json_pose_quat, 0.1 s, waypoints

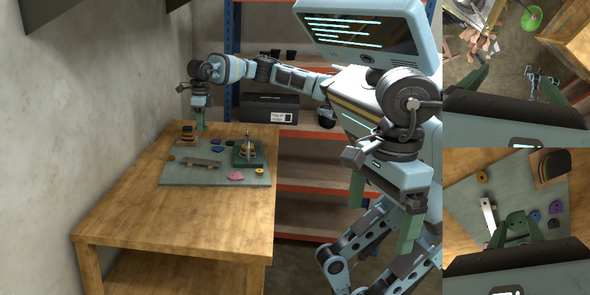R 561 -394 131, 0 0 -100, -40 -92 0, 41. L 429 418 243, 0 0 -100, 0 -100 0, 110. Base. Camera 786 801 575, -23 -89 -40, -97 25 0
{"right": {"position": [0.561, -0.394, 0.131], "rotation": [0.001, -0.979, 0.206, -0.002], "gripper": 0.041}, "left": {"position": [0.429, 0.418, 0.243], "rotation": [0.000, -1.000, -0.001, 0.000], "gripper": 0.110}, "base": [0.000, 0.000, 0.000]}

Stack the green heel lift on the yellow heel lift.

{"right": {"position": [0.511, -0.370, 0.143], "rotation": [-0.002, -0.908, 0.418, 0.000], "gripper": 0.035}, "left": {"position": [0.429, 0.418, 0.244]}, "base": [0.000, 0.000, 0.001]}
